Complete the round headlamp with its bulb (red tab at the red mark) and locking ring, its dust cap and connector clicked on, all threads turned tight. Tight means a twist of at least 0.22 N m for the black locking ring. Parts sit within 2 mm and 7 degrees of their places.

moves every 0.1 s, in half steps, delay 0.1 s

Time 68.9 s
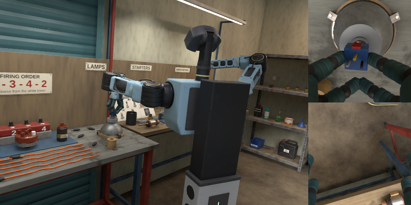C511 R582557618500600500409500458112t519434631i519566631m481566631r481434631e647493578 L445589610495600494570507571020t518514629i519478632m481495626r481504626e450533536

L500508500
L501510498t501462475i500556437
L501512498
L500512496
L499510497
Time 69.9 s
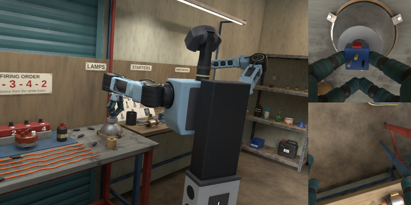C511 R582557617500600500409500458112t519434631i519566631m481566631r481434631e647493578 L445592610493600494569509571020t519515629i519479631m481495626r481504626e451534537

L498512499
L498518499
L497524501498500499500
L497526501
L497528501
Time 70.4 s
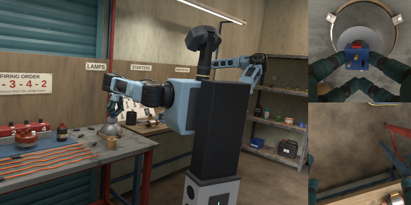C511 R582557617500600500409500458112t519434631i519566631m481566631r481434631e647493578 L445592610493600494569509571020t519515629i519479631m481495626r481504626e451534537

L497528501t499462475
L496528500t499461470i500557444
hold
hold
hold
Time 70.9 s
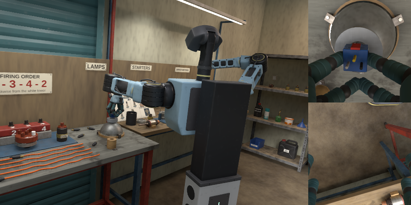C511 R582557617500600500409500458112t519434631i519566631m481566631r481434631e646493578 L445594611492600494569509572020t517513627i519477630m481495626r481504626e451535538

Lt501463473
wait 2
L496512495
L497506496
L497500496
L498494495
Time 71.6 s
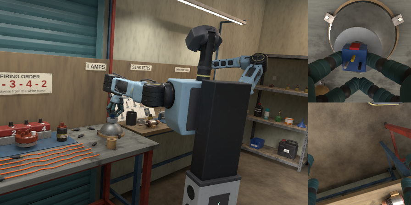C511 R582557618500600500409500458112t519434631i519566631m481566631r481434631e646493578 L445594611492600494569510571020t518512627i519476630m481495626r481504626e451535537

L498492495
hold
hold
hold
L498498495t500478489i500539480m500525482r500475482
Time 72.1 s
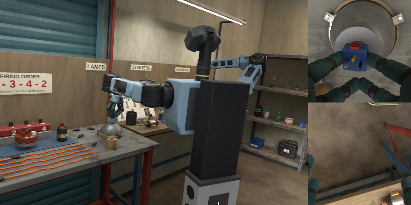C511 R582557618500600500409500458112t519434631i519566631m481566631r481434631e647493578 L445594610493600493570509571020t518513627i519476630m481495626r481504626e451535537

Lt500499500i500499500m500499500r500499500
Lt500502500i500497500m500498500r500502500
Lt500503500i500496500m500496500r500504500
L497498496t500511501i500490500m500485502r500516502
L499494497t500526502i500479500m500472504r500529504
L501482498t500527502i500484501m500472504r500529504
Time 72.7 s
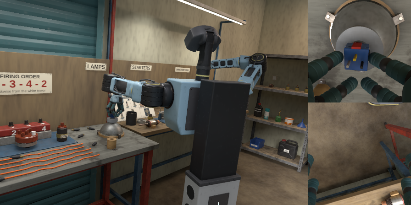C511 R582557618500600500409500458112t519434631i519566631m481566631r481434631e647493578 L445594610493600494569509571042t518525630i519467631m481482629r481517629e451535537

L501466498t500516501i500492500m500479502r500522502
L501434498t501504500i500501500m500488501r500512501
L499406497i500502499e510454506
L496390503i500501500r500503500
L493392505m500498500
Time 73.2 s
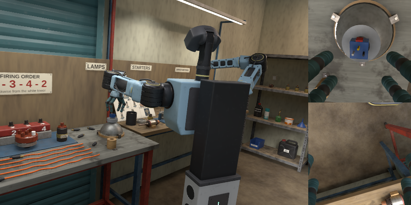C511 R582557618500600500409500458112t519434631i519566631m481566631r481434631e647493578 L445581610493600494569509571065t519541631i519459631m481461631r481539631e452529537

L493412505
L493438505r500501500
L496464503
hold
hold
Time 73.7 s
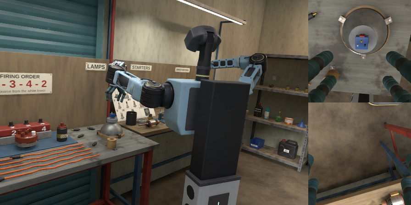C511 R582557618500600500409500458112t519434631i519566631m481566631r481434631e647493578 L443569612493600494569509571065t519541631i519459631m481460631r481540631e455524539

hold
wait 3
L500500496
L498500495
hold
hold
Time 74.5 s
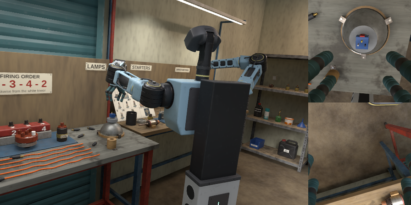C511 R582557618500600500409500458112t519434631i519566631m481566631r481434631e647493578 L443568612493600494569509571065t519541631i519459631m481460631r481540631e455523539

hold
hold
hold
hold
hold
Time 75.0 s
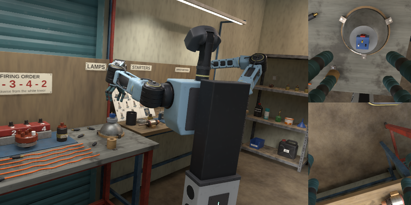C511 R582557618500600500409500458112t519434631i519566631m481566631r481434631e647493578 L443569612493600494569509571065t519541631i519459631m481460631r481540631e455524539

hold
hold
hold
hold
hold
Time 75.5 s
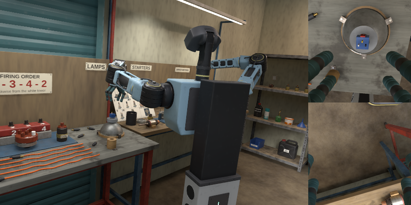C511 R582557618500600500409500458112t519434631i519566631m481566631r481434631e647493578 L443569612493600494569509571065t519541631i519459631m481460631r481540631e455524539

done
